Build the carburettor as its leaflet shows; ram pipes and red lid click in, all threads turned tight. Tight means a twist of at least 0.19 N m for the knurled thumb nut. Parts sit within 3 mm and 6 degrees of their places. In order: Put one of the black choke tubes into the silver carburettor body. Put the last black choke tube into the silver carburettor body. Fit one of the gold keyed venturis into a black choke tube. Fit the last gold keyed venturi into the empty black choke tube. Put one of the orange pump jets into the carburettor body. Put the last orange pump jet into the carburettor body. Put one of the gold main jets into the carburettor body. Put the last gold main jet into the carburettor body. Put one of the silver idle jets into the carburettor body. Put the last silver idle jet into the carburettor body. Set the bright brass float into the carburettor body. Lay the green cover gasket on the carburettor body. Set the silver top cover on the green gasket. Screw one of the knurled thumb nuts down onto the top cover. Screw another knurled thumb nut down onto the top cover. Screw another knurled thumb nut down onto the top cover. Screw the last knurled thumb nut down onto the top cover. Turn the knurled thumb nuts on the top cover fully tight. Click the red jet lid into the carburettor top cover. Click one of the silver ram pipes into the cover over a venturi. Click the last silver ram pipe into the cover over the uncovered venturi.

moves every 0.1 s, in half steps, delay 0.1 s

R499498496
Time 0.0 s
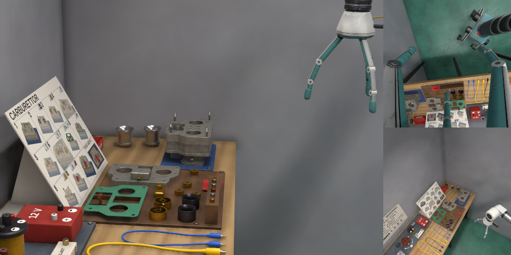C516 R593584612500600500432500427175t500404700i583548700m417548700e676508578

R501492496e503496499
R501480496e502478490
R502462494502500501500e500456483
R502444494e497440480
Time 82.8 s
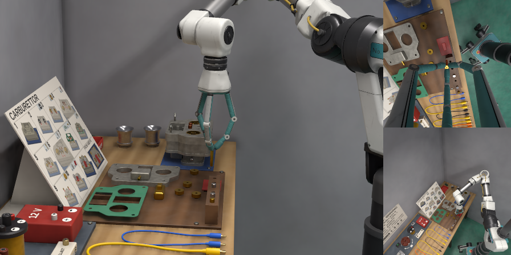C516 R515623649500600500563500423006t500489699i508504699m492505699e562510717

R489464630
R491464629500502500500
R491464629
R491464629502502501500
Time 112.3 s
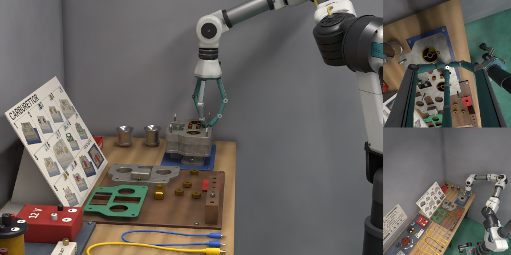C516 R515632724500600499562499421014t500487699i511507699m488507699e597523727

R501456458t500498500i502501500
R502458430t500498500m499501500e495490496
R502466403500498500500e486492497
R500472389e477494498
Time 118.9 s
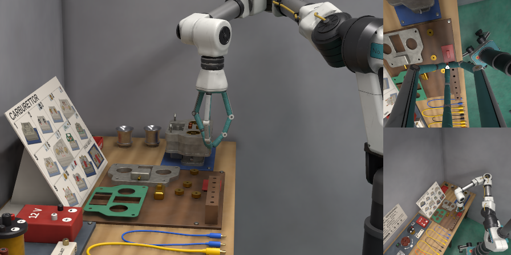C516 R515625658501600500571499429006t500491699i509505699m492505699e570526725

R499472625
R501472624502498501500e597470502
R502474622e585484501
R502478616
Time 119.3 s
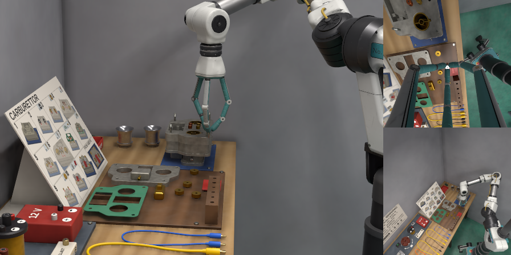C516 R514620680500600500571499430006t500491699i509505699m492505699e588519726

R501484607
R500494594
R500504587
R499516585502498501500
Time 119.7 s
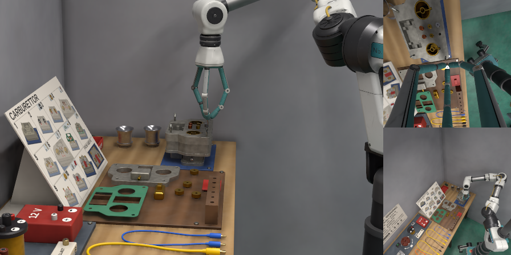C516 R515618699500600500571499430006t500491699i509505699m492505699e596517725

R498528587e512524509
R500534570e503526510
R502534548
R501520522
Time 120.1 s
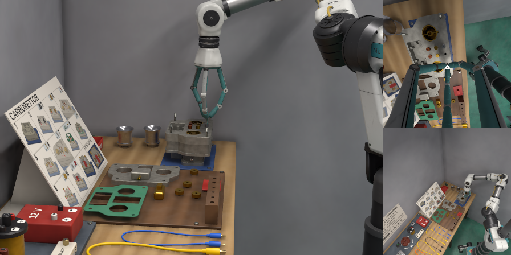C516 R514623714500600500572500430006t500491699i509505699m492505699e598521726

R500508506
hold
Rt500512496i483491493m516488492
hold
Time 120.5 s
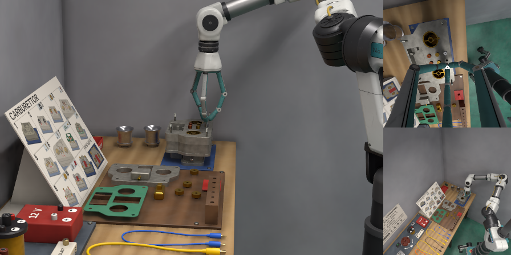C516 R514625716500600500572500430006t500491699i509505699m492505699e598521726

hold
hold
hold
R499498496
hold
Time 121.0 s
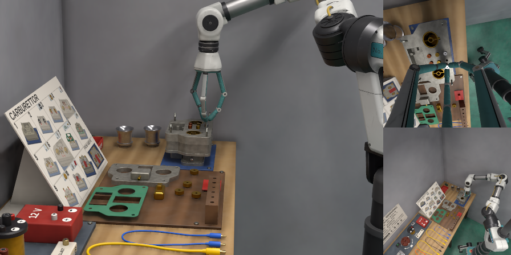C516 R514625716500600500572500430006t500491699i509505699m492505699e598521726

hold
hold
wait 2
Rt500512496i485490493m517490492
hold
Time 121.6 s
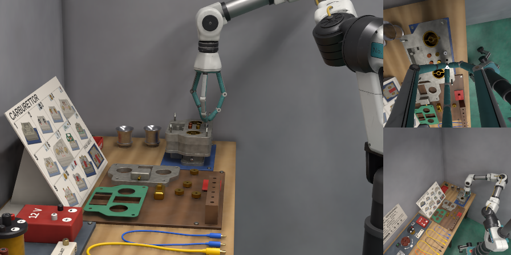C516 R514625715500600500572500430006t500491699i509505699m492505699e598521726

hold
R502498507498500499500
R502500513496500499500
R502502513
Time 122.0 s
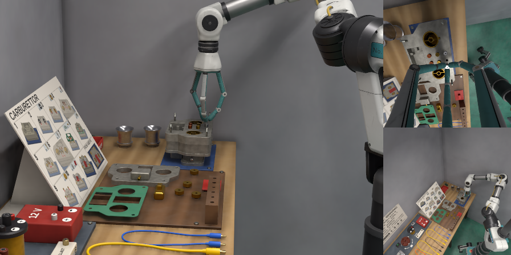C516 R514625717500600499572499430006t500491699i509505699m492505699e598521726

R502506505
R503512499
R501516496
R501514498
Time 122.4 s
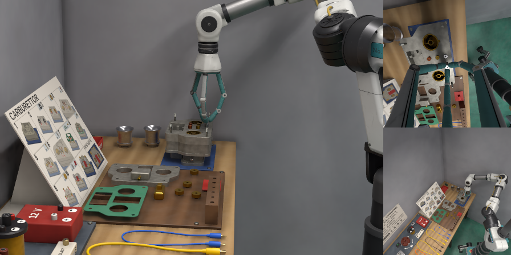C516 R514628718501600499572498430006t500491699i509505699m492505699e597522727

hold
hold
hold
R501510496
R501522496t500509497i488493495m512491495
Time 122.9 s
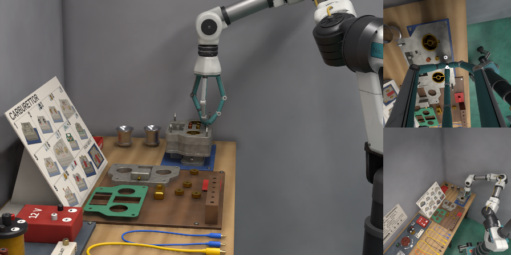C516 R514629718501600499572499430006t500491699i509505699m492505699e597522727

R501520496t500503499i496498498m504497498
R501510498t500499500i501500500m500501500
Rt500499500i501501500m499501500
R501498498t500498500i501501500m499501500
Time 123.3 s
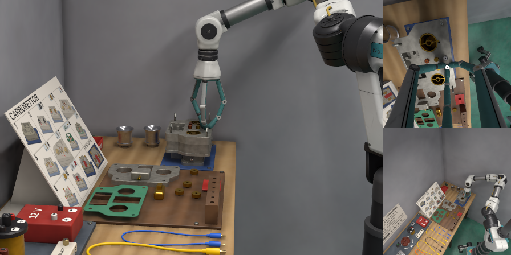C516 R514632718501600499572498430009t500489699i510505699m491506699e596523727

Rt500498500i502501500m498501500
Rt500498500
Ri501500500m498501500
Rm499500500
hold
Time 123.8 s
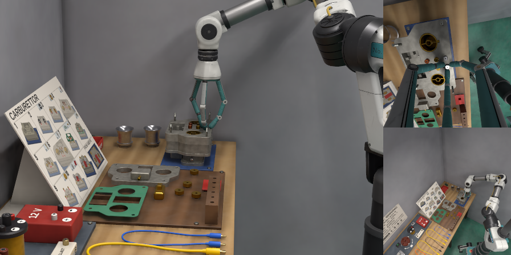C516 R514632718501600499572499430014t500487699i512506699m489507699e596523727

hold
R499480496t500494500i504503500m495503500
R496464488500504500500t500492500
R486456463500510500500t500494500i504503500m495502500
R477460436500518500500t500499500m498501500e475494499
R465466410500526500500e455500501
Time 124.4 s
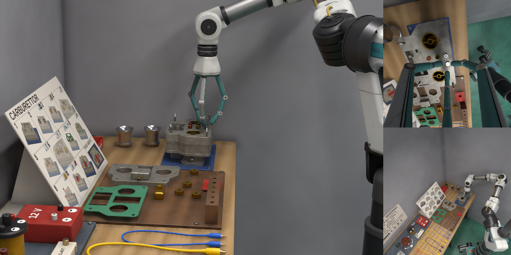C516 R513627714501600499569499428026t500479699i517509699m483510699e595521726

R460472400500530500500e442504500
R462484401500530500500e434510501
R464498406500528500500e430512500
R462514401500530500500e417522499
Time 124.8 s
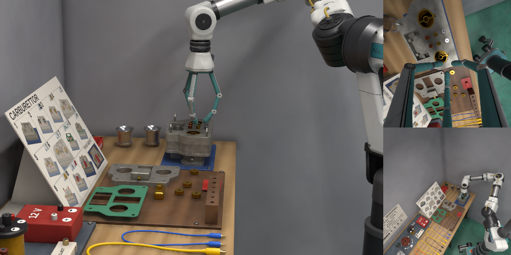C516 R506623698500600499556499417026t500480699i517510699m483510699e585521726

R455526390500532500500e401534496
R451534378500536500500e389550494
R450536375500538500500
R450536375500538500500
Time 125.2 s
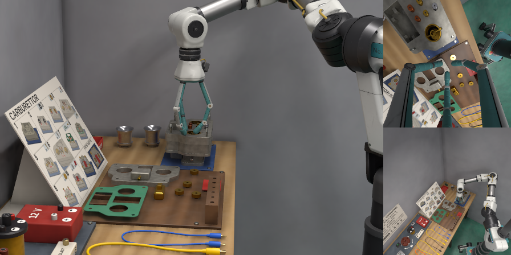C516 R498628679501600499538499408026t500480699i517510699m483510699e566529725

R452536376500538500500
R452536374499538502500
R452534376501538503500
R456532382501536503500
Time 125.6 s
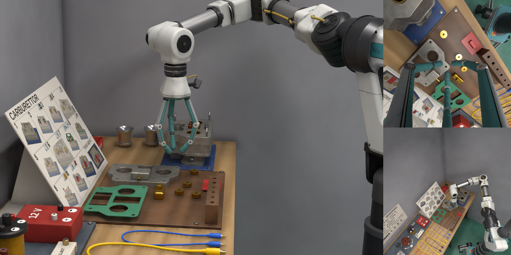C516 R489635657501600499516499401026t500480699i517510699m483510699e546545720

R460530394500534500500
R471532421500524500500
R484532451499516502500
R494522476
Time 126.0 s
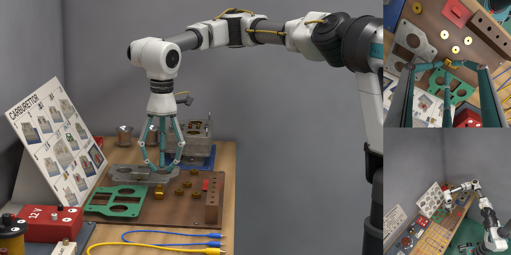C516 R482641640501600500498500400026t500480699i517510699m483510699e533560711

R501510492
hold
hold
hold
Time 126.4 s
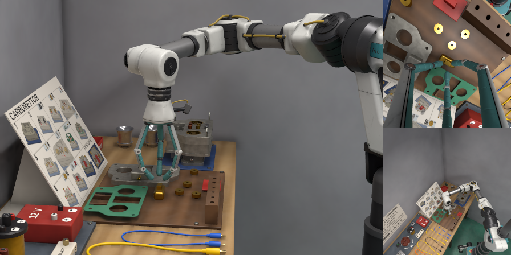C516 R481643638500600500496500400026t500480699i517510699m483510699e532561711

hold
hold
R504498499
R506498502
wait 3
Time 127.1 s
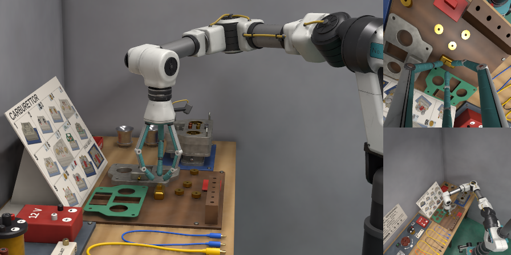C516 R481643639500600500496500400026t500480699i517510699m483510699e533560711

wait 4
R503510497
R505522498500502500500
R506532496
R506530496t500502500i498499500m502499500
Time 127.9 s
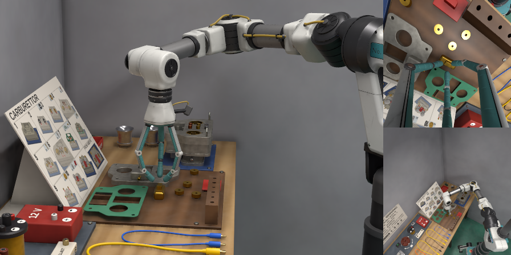C516 R482646639500600500495500400026t500480699i517510699m483510699e532561711

R505522498t500504500i496498500m504498500
Rt500504500
R503502499t500504500i496498500m504498500
Rt500504500i496498500m504498500
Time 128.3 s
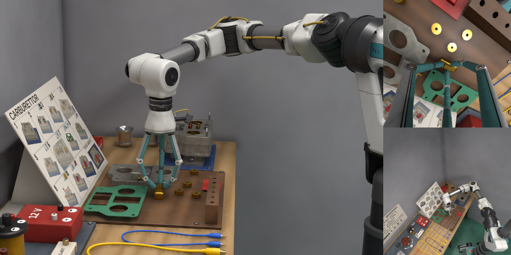C516 R482650638500600500495500400018t500484699i513508699m486508699e532562711

Rt500504500m504497500
Rt500499500i496498500m504497500
Rt500502499i497498499m503498499
Rt500507498i492495497m508496497
Rt500510497i490495496m510495496
hold
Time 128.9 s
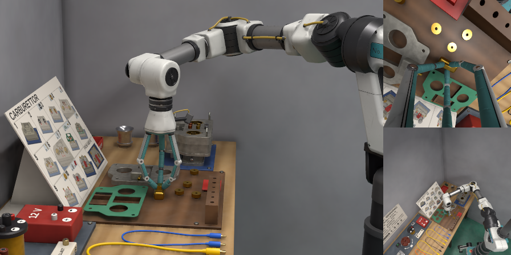C516 R482650638500600500495500400011t500487699i510505699m490506699e532562711

Rt500507497
Rt500506498
R503492499
R504484501
R504470512
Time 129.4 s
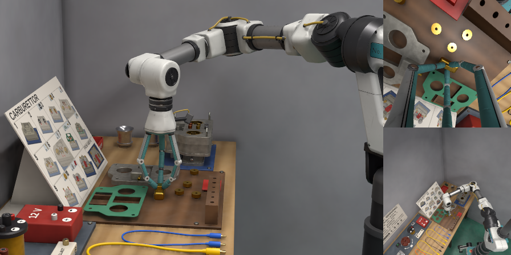C516 R482649639500600500495500400010t500488698i510505699m490506699e532562711

R505458527
R510452555500502500500
R512450579
R515446599i490496496m510496496
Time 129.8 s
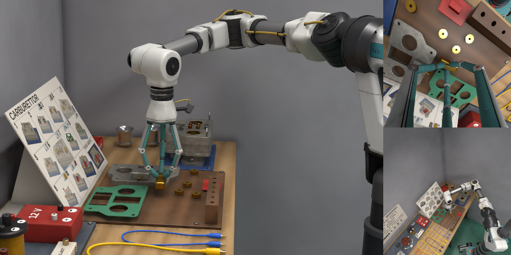C516 R483642647500600500494500400010t500489698i510505699m490506699e538554716

R516444608e577414541
R517442611
R516444612500502500500
R516442614
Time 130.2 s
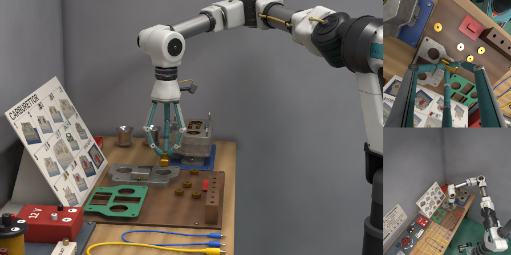C516 R485633666500600499494499400010t500489698i510505699m490506699e552539722

R516444612
R516442612503502499500
R516444612e568460512
R516448614t500504498i489497496m511497496
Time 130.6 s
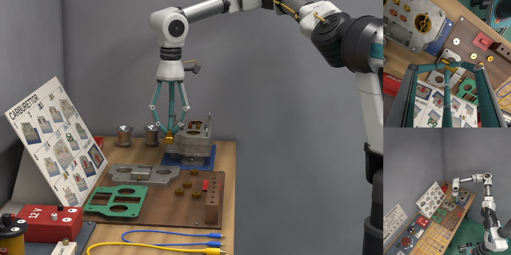C516 R488623687500600500493500400010t500489698i510505699m490506699e566527725

R515458616
R518472619500502500500
R517486621
R516506614
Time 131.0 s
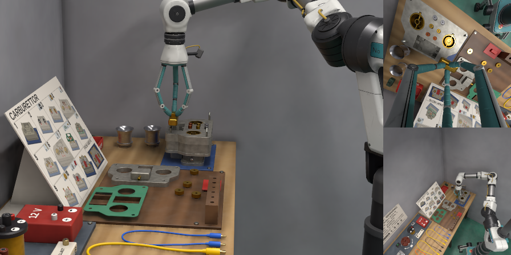C516 R490618708500600500492500400010t500489698i510506699m490506699e576523726

R514524601e517512506
R510536572e506520507
R507538545
R504526518
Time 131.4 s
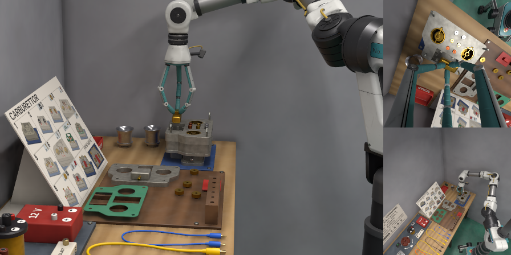C516 R492623722500600499492499400010t500489698i510506699m490506699e579524727

R502512505t500503500
R503500499502500501500
hold
Ri488497496
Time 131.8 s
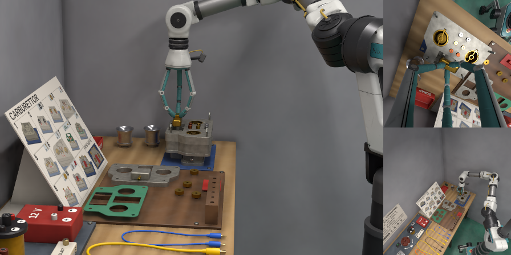C516 R492625724500600500492500400010t500488699i510506699m490506699e578525727

hold
Rm512497496
R499498496i489497496
Rm511497496
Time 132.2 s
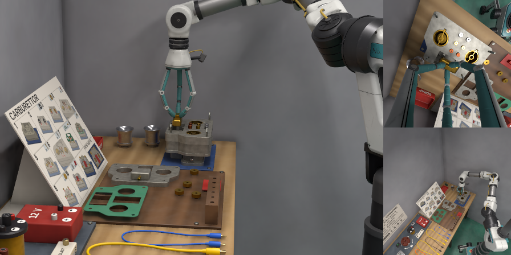C516 R492625724500600500492500400010t500489699i510506699m490506699e578525727

hold
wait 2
Rm512497496
hold
hold
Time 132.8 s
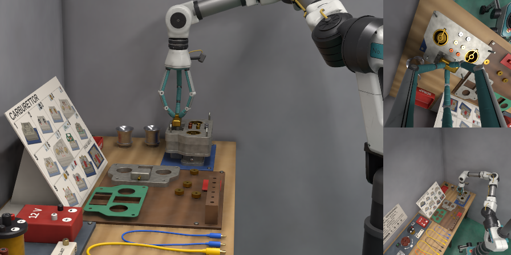C516 R492625723500600500492500400010t500489699i510506699m490506699e578525727

R501500498500502500500m511497496
R502506501497504501500
R502518501
R502528501i488497496
R501534498500500500500
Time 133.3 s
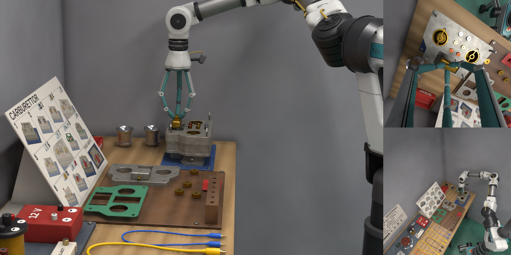C516 R492627724500600499490499401010t500489699i510506699m490506699e578526727

R501534498
R501522498
Ri489498496m512497496
hold
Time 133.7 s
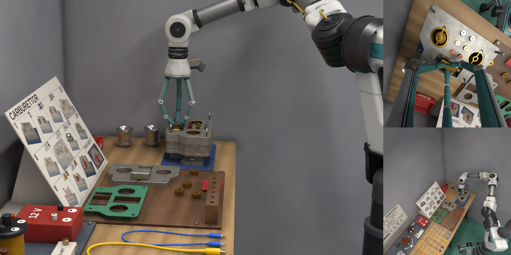C516 R492633724500600499490499401010t500489699i510506699m490506699e576527727

Rt500502499
Ri488497496
Ri491498497m508498497
Rt500501500i497499499m503499499
Rt500499500i501500500m499500500
Ri501501500m499501500
Rt500498500i501501500m499501500
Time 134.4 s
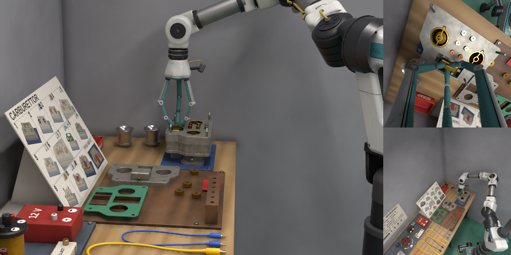C516 R492633724500600499490499401013t500488699i512506699m489507699e576527727

Rt500497500i502502500m498501500
Rm499501500
Ri501501500m499501500
Rt500499500i501500500m499501500
